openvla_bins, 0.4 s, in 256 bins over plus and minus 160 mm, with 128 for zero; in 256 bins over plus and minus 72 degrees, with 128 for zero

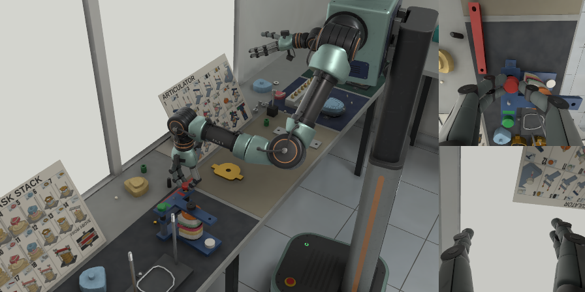R 157 -408 2048, -90 -2 44, -35 65 -68, 126, tips 0 -75 146, 12 74 147, -12 74 147. L -105 120 1630, 0 81 58, 78 36 -51, 18, tips 0 18 145, 12 -16 146, -12 -17 146. Base. Camera 2019, 0 -81 -59

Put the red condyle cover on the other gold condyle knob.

128 128 128 128 128 128 255 128 128 128 128 128 128 128 128 128 128 133 133 128 128 129 6 128 128 128 128 128 128 128 128 128 128 128 128
